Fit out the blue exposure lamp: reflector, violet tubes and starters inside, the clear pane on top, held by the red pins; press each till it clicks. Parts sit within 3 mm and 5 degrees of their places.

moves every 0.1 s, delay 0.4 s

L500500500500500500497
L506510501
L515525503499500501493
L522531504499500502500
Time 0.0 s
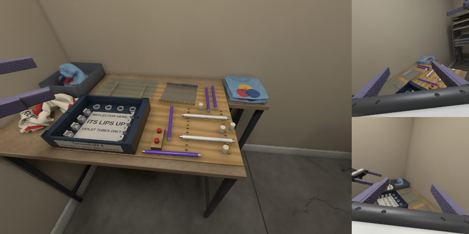C544 R524499310429507570570496571128e614557269 L426537321572507569568513428128e394600246 E506544

L525528505498500504492
L531520506496500506500
L539511506495500508490
L548505506491501511500e479484525
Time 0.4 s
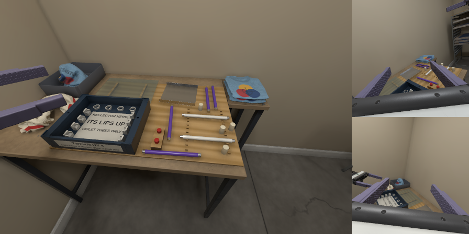C544 R524499310429507570570496571128e614556269 L433547323572509569568514428113e401605242 E506544

L554504505486501513493e466468546
L550504502483501513500e464456556
L541503496483501510494e473451556
L532503491483500507500e485456549
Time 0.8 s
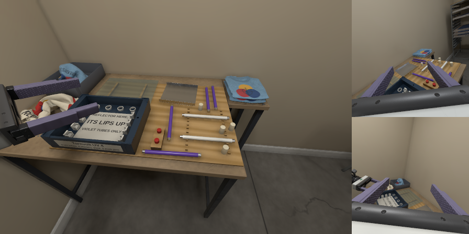C544 R524499310429507570570496571128e614556269 L452552325570527566565515425096e398603245 E506544

L526505489483500505500e497464543
L517504491488500503500
hold
L501500499499500500500
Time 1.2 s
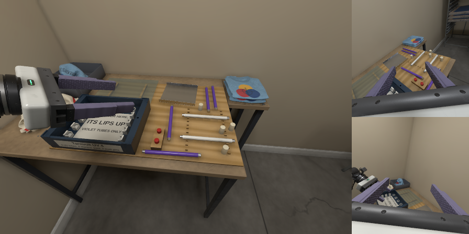C544 R524499310429507570570496571128e614556269 L469554323565552556563505423090e387584268 E506544

hold
hold
B500500502
B500500507
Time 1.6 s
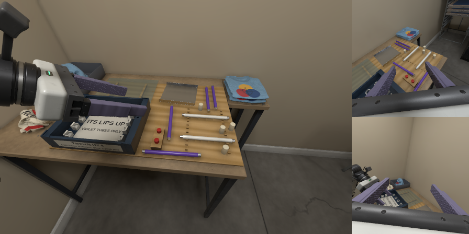C544 R524499310429507570570496571128e614556269 L472554321563557552563500423090e388578276 E506544

B500500515
B500500523
B500500530
R499500500 L499500499 B500500537
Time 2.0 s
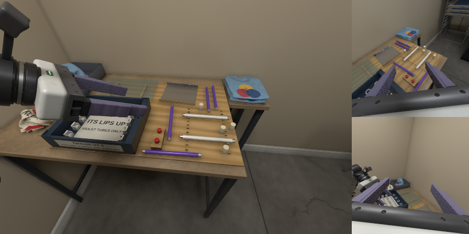C544 R524499310429507570570496571128e614556269 L472554321564557552563500423090e388578276 E506544

B500500544
L499500500 B500500550
B500500556
B500500562
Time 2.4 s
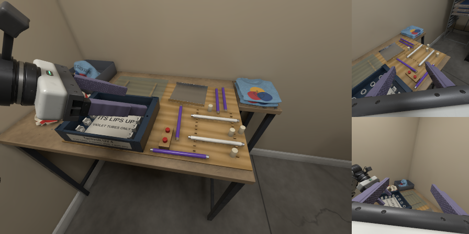C544 R524499310429507570570496571128e615556267 L472554321564557552563500423090e389578278 E506544

B500500567
R499500500 B500500570
B500500574
B500500577
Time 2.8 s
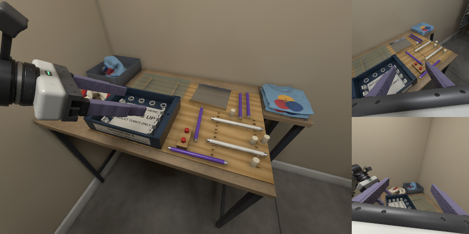C544 R524499310429507570570496571128e614556269 L471554321564557552563500423090e388578276 E506544

B500500580
B500500582
L499500500 B500500583
B500500583
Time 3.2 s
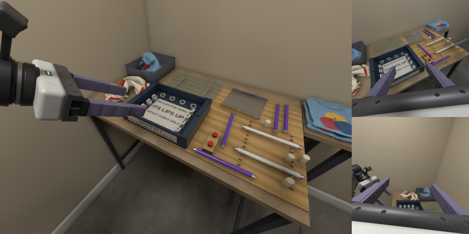C544 R524499310429507570570496571128e615556265 L471554321564557552563500423090e390578279 E506544

B500500583
B500500582
B500500580
B500500577
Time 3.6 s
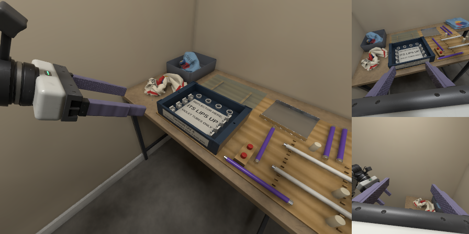C544 R524499310429507570570496571128e616556265 L471554321564557552563500423090e390578279 E506544

B500500574
L501500500 B500500571
B500500567
B500500562
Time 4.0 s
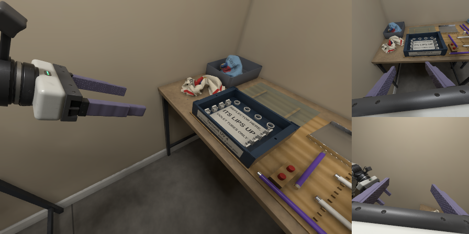C544 R524499310429507570570496571128e615556266 L471554321564557552563500422090e389578278 E506544

B500500556
B500500550
R501500500 B500500544
B500500538
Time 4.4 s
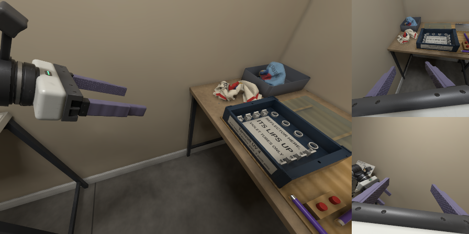C544 R524499310429507570570496571128e614556269 L471554321564557552563500422090e388578276 E506544

L501500500 B500500531
B500500523
R501500500 B500500516
L501500500 B500500509
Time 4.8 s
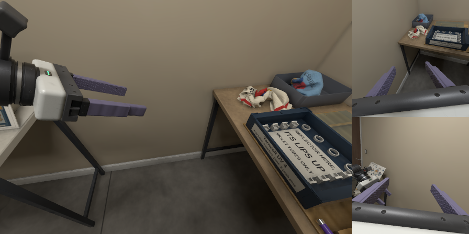C544 R524499310429507570570496571128e614556269 L471554321564557552563500422090e388578276 E506544

B503500502
B512500499
B526500499
B539500500
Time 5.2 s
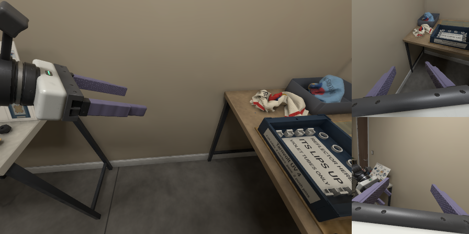C544 R524499310429507570570496571128e614556269 L472554321564557552563500423090e388578276 E506544

B550500500
B557500500
B561500500
B562500500
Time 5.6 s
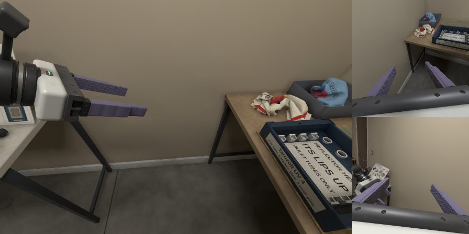C544 R524499310429507570570496571128e614556269 L472554321564557552563500423090e388578276 E506544

B559500500
B554500500
B546500500
B536500500
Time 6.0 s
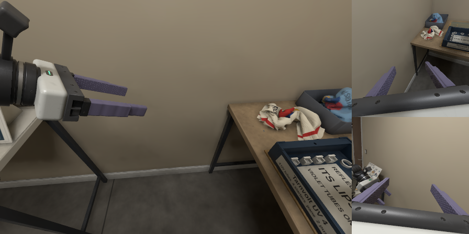C544 R524499310429507570570496571128e614556265 L472554321564557552563500423090e388578273 E506544

B523500500
L500499498500500500500 B509500500
B501500496
B499500489
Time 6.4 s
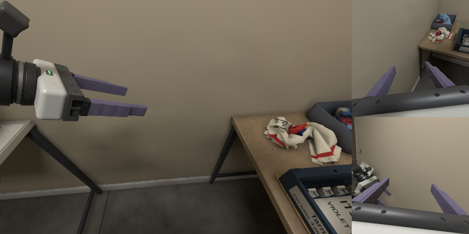C544 R524499310429507570570497571128e614556268 L472554321564557552563500422090e388578275 E506545

B499500479
B500500470
R501500499 L501500500 B501500462
B501500455
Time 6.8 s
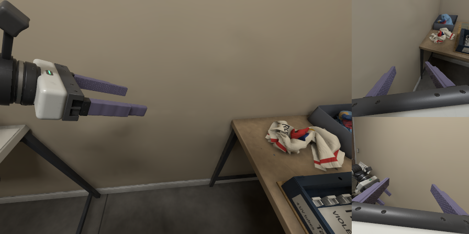C544 R524499310429507570570496571128e614556269 L472554321564557552563500422090e388578276 E506544

R501500500 B500500448
B500500441
B500500435
B500500430
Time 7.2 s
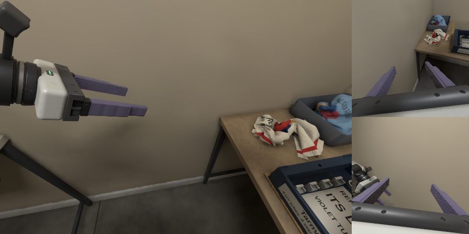C544 R524499310429507570570496571128e614556268 L472554321564557552563500422090e388578276 E506544

B500500426
L501500500 B500500422
R501500500 B500500420
B500500419
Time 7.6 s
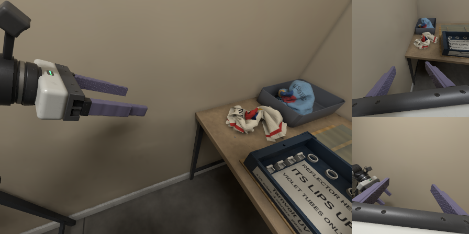C544 R524499310429507570570496571128e613556272 L472554321564557552563500422090e386578273 E506544

B500500419
B500500419
B500500421
B500500424
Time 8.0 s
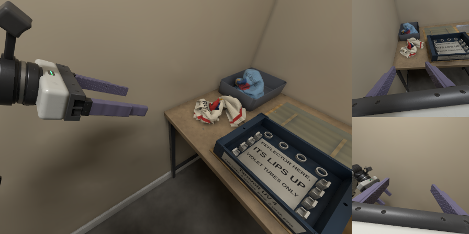C544 R525499310429507570570496571128e614556268 L472554321564557552563500422090e388578276 E506544

B500500427
R499500500 B500500431
B500500437
B500500443
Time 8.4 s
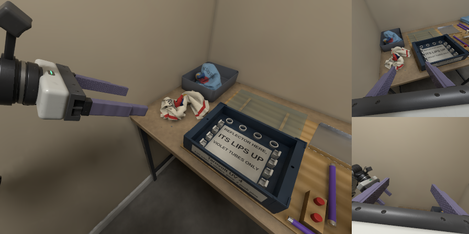C544 R525499310429507570570496571128e614557268 L472554321564557552563500422090e388578276 E506544

L499500500 B500500450
B500500457
B500500465
B500500474
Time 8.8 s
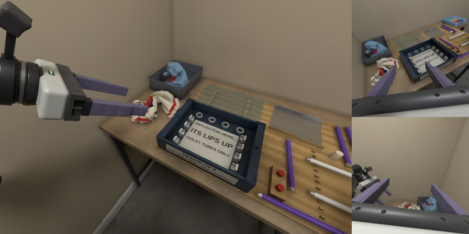C544 R524499310429507570570496571128e614556268 L472554321564557552563500422090e388578276 E506544

R499500500 L499500499 B500500482
R498500501 B500500491
L499500500
hold
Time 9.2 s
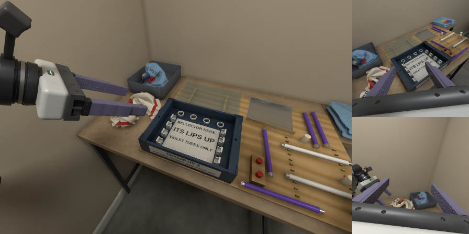C544 R524499310429507570570496571128e614556269 L472554321564557552563500422090e388578276 E506544

hold
hold
E497500
E479502
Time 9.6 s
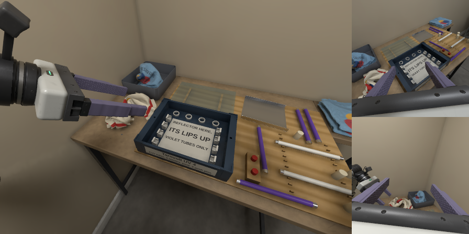C544 R524499310429507570570496571128e614556269 L472554321564557552563500422090e388578276 E506544

E448504
E416506
E396508
E396508
E417506
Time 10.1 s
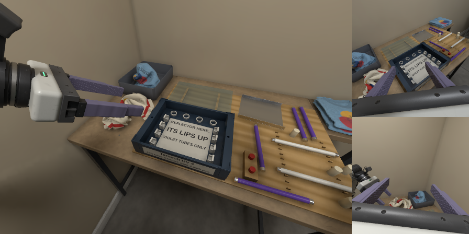C545 R518499312424507564564496577128e611556278 L465554319559557557569500428090e385578267 E501545

E450503
hold
hold
hold
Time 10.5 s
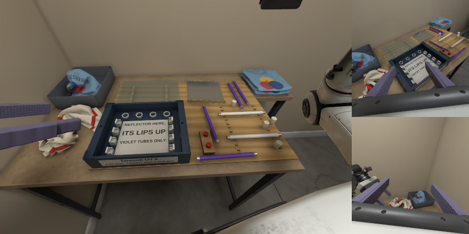C546 R480498313403507524523496597128e578556324 L429554296528557577594500466090e380577214 E475547

hold
hold
hold
R491517515499510497496 L493503510500499500500
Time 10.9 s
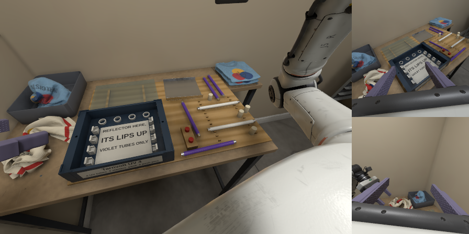C547 R476498312402507519519496598128e573556327 L426554292524557578596500471090e381577208 E472547

R483533531499520494491 L485507521499498500497
R483539539499526493500 L480510527499498500500
R488539543499529494484 L479509529500497501500
R493534545500531497500 L477510532499495501497
R498529544500531500491 L476510534499494500495
R503521537500526502500e476498502 L479509529499495500500
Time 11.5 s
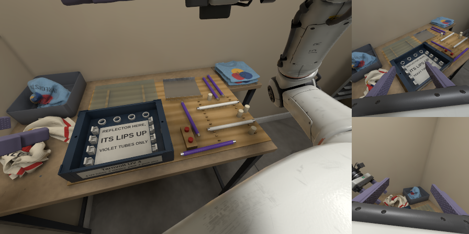C547 R471508320408513537537496593128e571554329 L422556298523558578596499472090e382578210 E472547

R505512528501520504500e492488503 L483507522499495501500
R505508523501517505500e506464506 L486506518499495501500
R506509524500517506490e512440506 L486506519499495500497
R509508528499517509500e510433500 L484507521499495500500
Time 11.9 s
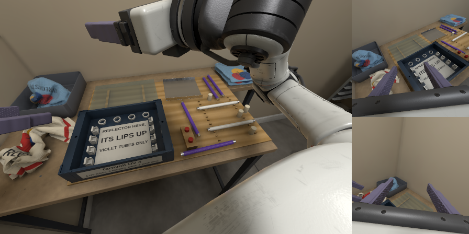C547 R469522341436515576576495565103e559553330 L411561313517560578598499479082e383577215 E472547

R512508530499518511500e503441497 L483507522499495501500
R514509533498518514490e496454495 L481507525498494501500
R516513538496518519500e493470495 L477509529498492500500
R518518544494518523491e493484497 L475511533497490500495
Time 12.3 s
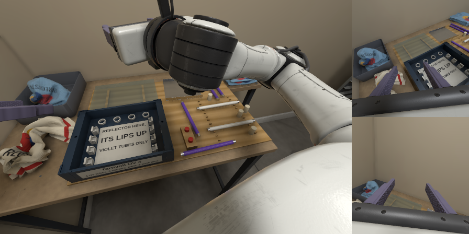C547 R471525350454509589589501546093e562532332 L405563321512562578599499485079e384576220 E472547

R517525545491516524500e497493499 L474512534497489500500
R516530544488514524492e500496499 L474511534497488500500
R515535543486512523500e504501500 L475511531497488500500
R513541541484511521492e504510502 L478509527497488500496
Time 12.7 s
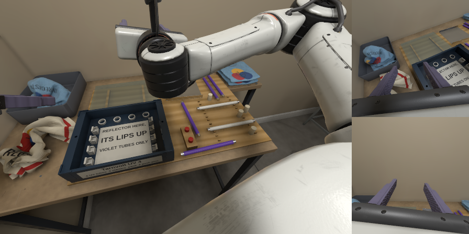C547 R478530366479504598595526519074e560518330 L396567333504564577600500495074e386574228 E472547

R512547538481511519500e504519504 L481508523497489500500
R512551534479511516492e503521504 L485506518497491500500
R512554528478511513500e501519503 L492503510
R514556522477512510493
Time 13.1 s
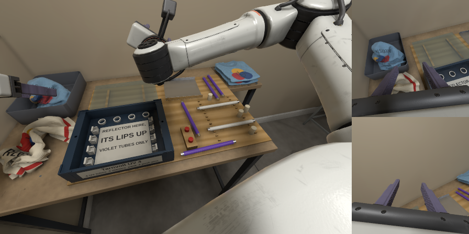C547 R485543385496517598581559493058e560519330 L385572347491568572599500512070e390570239 E472547

R516556515476514506500 L499500500
R519555508475516503493
R522552500475518500500
R525547493475520497494
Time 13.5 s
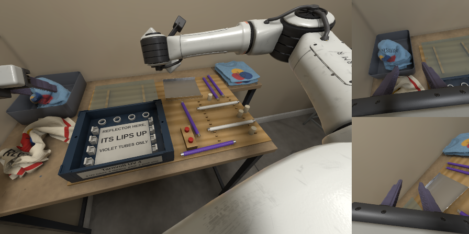C547 R491568401508551586559567455043e560527332 L380574353484571569598500522070e392567244 E472547

R526540485476521494500
R525533479477522492496
R523523477480521491500
R519515478484518491500
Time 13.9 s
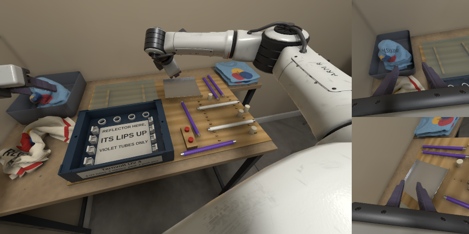C547 R499589402524576561544547423030e550534333 L380574353484571569598500522070e392567244 E472547

R511506486491511494500
hold
hold
hold
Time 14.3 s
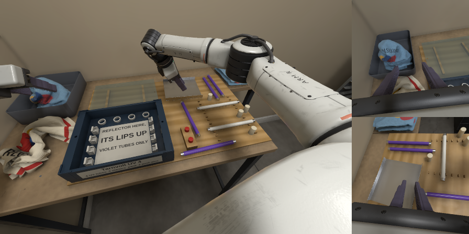C547 R510602393547585522519514403026e533539330 L380574353484571569598500522070e392567244 E472547

R500500501 L500500500500499500500
hold
R501504501
R502511503
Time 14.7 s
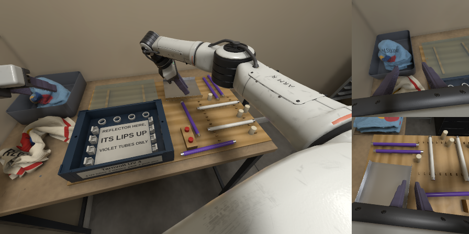C547 R511603391551585514514508401026e530540329 L380574353484571569598500522070e392567244 E472547

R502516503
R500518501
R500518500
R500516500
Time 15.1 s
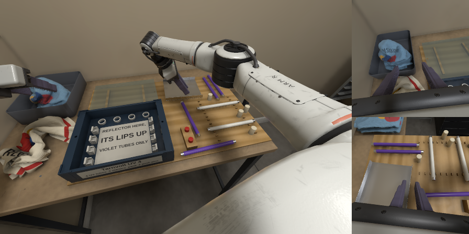C547 R512604391551585515514509401026e530541329 L380574353484571569597500523070e392567244 E472547

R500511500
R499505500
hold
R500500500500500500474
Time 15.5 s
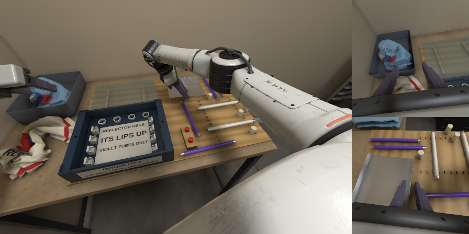C547 R512612392551584514514509401026e529545328 L380574353484571569597500523070e392567244 E472547

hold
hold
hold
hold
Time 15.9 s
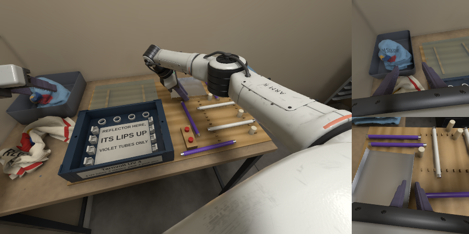C547 R512614392551585515514509401026e528545328 L380574353484571569597500523070e392567244 E472547

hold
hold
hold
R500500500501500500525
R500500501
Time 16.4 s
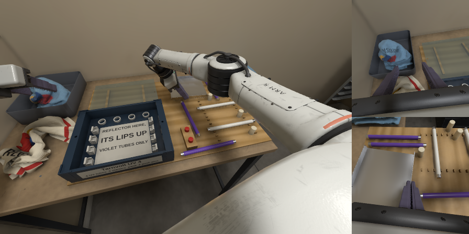C547 R512614392551585514514508401001e528545328 L380574353484571569597500523070e392567244 E472547

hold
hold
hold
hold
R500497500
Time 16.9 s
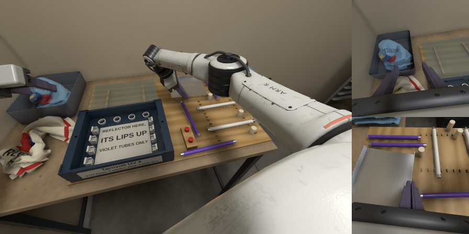C547 R512614392551584515514509401014e528545328 L380574353484571569597500523070e392567244 E472547

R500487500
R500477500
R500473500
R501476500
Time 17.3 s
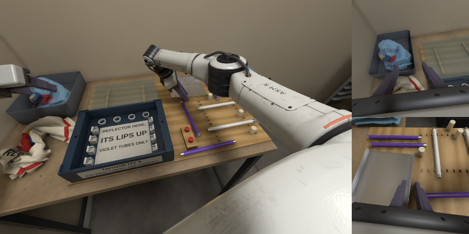C547 R512613392551584515514509401026e529545328 L380574353484571569597500523070e392567244 E472547

R500486500
hold
R500500500
R500500500
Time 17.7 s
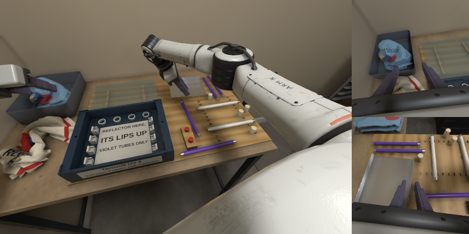C547 R512603392551584515514509401026e531540329 L380574353484571569597500523070e392567244 E472547

R503501500
R513507501
R521514502
R518523502499500500500
R510527501
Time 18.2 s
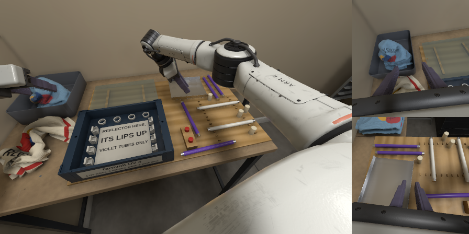C547 R512602392551584515514509401026e531539329 L380574353484571569597500523070e392567244 E472547

R503521500
R501511500
hold
hold
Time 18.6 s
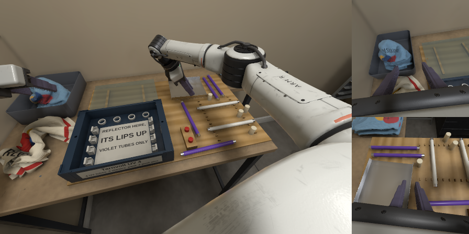C547 R519609392552584514514508401026e537543331 L380574353484571569597500523070e391567244 E472547

R500500500500500500474
R500500500
hold
hold
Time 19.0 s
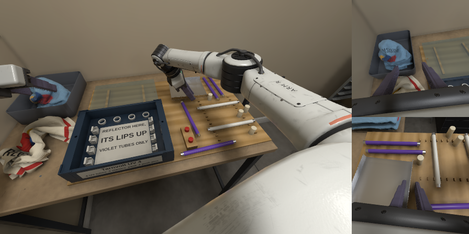C547 R519614393552584515514508401026e537545330 L380574353484571569597500523070e392567244 E472547

hold
hold
hold
hold
R499484500500499500500
